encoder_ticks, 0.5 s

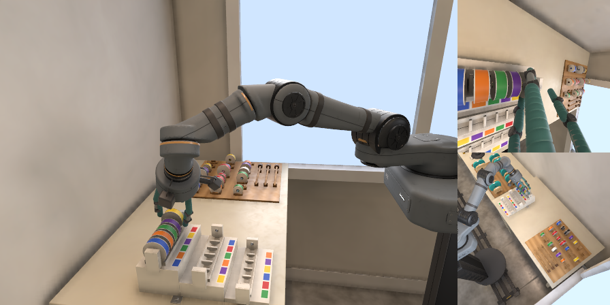R joints -16 -13 63 51 -62 84 -35, 728 142 133, 28 -50 -82, 74 -43 52, 69. Torso joints 749. Base. Camera 433 858 556, 19 -93 -32, -98 -19 -3
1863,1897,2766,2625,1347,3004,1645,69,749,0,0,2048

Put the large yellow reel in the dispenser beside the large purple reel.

1867,1893,2781,2631,1350,2984,1666,64,749,0,0,2048
